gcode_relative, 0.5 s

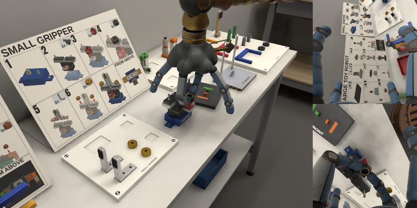R 665 -157 940, 0 0 -100, -24 97 0, 23, tips 0 -21 162, 119 0 175, 0 21 163, -118 0 176. L 659 499 1186, 51 -70 -50, -86 -48 -19, 195, tips 0 110 179, 110 0 179, 0 -110 179, -110 0 179. Camera 296 391 1387, 55 -60 -58, -75 -67 -1

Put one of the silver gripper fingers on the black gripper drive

T1 G91 G1 X-0.3 Y-0.3 Z-0.3 A0.0 B0.0 C0.0 S189.5
T1 M100 (thumb) 0.0 -81.9 17.1
T1 M100 (index) 26.4 0.0 -17.9
T1 M100 (middle) 0.0 88.5 15.0
T1 M100 (ring) -26.9 0.0 -17.2
T2 G91 G1 X0.0 Y0.1 Z0.0
